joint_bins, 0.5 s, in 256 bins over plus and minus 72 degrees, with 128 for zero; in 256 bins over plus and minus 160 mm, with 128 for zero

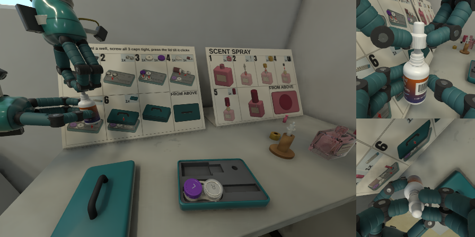R joints 110 11 -67 56 89 -98 -159, 498 114 159, -5 -3 -100, -68 -73 6, 10, tips 0 -16 130, 12 11 131, -12 12 131. L joints 90 76 -109 106 -131 -36 -66, 495 121 113, 33 -93 -19, -94 -33 1, 26, tips 0 22 145, 12 -21 146, -12 -21 146. Torso joints 446. Base. Head -14 26. Camera 194 -23 218, 87 -22 -44, -25 -97 0

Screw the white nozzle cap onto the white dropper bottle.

127 128 128 128 127 129 128 0 128 128 128 128 128 128 128 128 128 128 128 128 128 128 128 128 23 128 128 128 128 128 128 128 128 128 128 128 128 128 128 128
